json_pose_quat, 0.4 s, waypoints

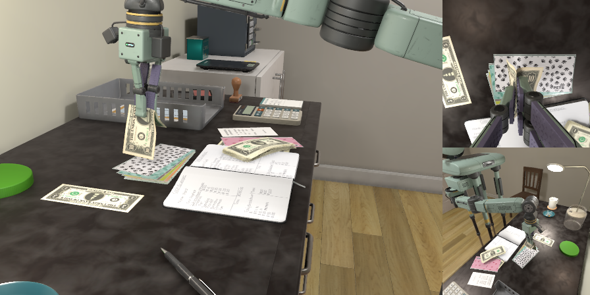R 193 708 121, 1 4 -100, 99 -15 0, 1. Camera -564 326 336, 91 27 -33, 30 -95 3
{"arm": {"position": [0.193, 0.708, 0.121], "rotation": [0.014, -0.757, -0.653, -0.017], "gripper": 0.001}}

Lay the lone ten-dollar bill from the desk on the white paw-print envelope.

{"arm": {"position": [0.237, 0.704, 0.081], "rotation": [-0.070, -0.754, -0.649, -0.074], "gripper": 0.000}}
